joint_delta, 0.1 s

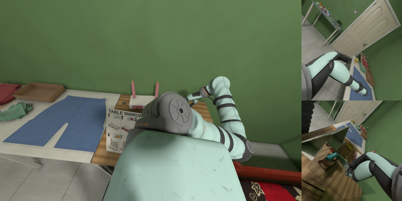R joints -58 8 87 103 140 -120 -32, -153 -540 259, 0 0 -100, 100 -5 0, 0, tips 14 34 103, 18 44 105, 5 45 105. L joints -1 23 -17 141 27 -56 131, 405 109 364, 48 -88 1, -84 -46 29, 81, tips 13 10 103, 18 -89 104, 3 -89 105. Torso joints 328. Base. Head -80 45. Camera 26 -81 721, 9 -70 -71, -98 -17 5

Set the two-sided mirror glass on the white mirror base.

R519541536544468533637500t506537474i497473482m499486492 L499501500500500502499500 B500500500 E500500
